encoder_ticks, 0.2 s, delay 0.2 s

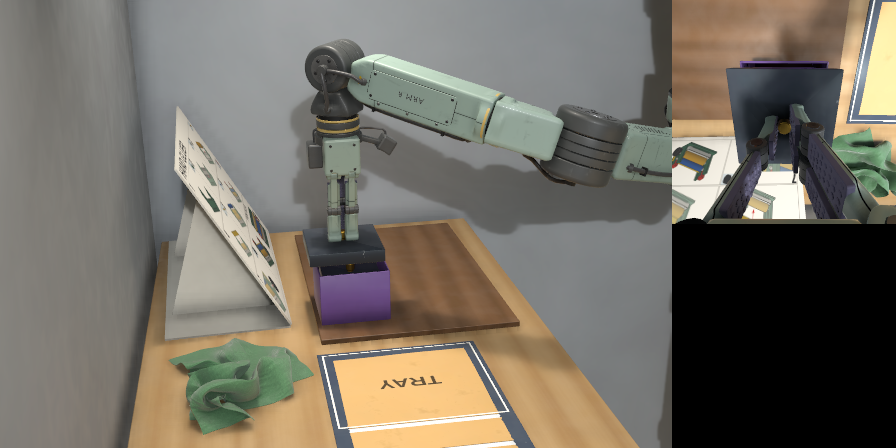R joints -46 104 79 72 80 105 146, 815 93 145, 0 0 -100, -11 99 0, 12. Torso joints 583. Base. Camera 835 1383 620, -1 -94 -34, -100 2 -4
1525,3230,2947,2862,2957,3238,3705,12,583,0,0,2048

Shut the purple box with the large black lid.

1507,3222,2946,2900,2956,3230,3685,7,583,0,0,2048
